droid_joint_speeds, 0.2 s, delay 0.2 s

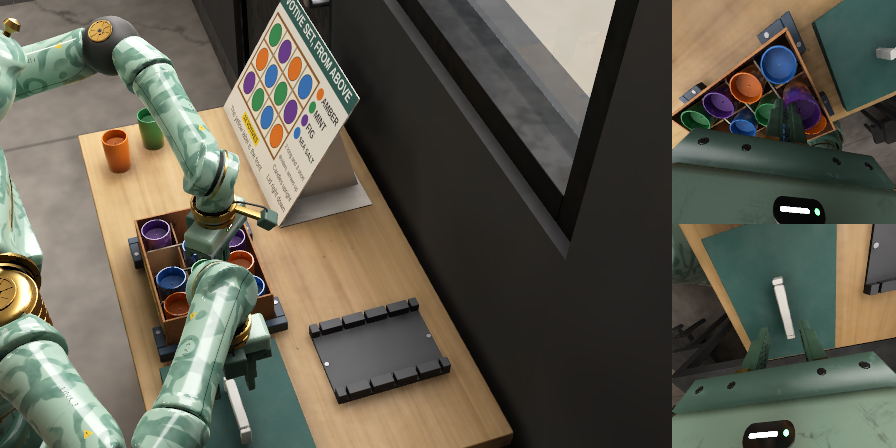R joints 111 84 -89 136 -125 114 -67, 388 -343 114, 1 -1 -100, 99 -15 1, 40. L joints 126 -12 -106 79 139 -90 59, 459 -129 119, -1 0 -100, -80 -60 0, 4. Torso joints 167. Base. Camera 132 -1102 1258, 34 61 -71, 88 -47 2

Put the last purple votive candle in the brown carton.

[0.00, 0.00, 0.00, 0.00, 0.00, 0.00, 0.00, 0.63, -0.16, -0.02, -0.09, -0.02, -0.18, 0.11, -0.02, 1.00, 0.000, 0.000, 0.000, 0.00]
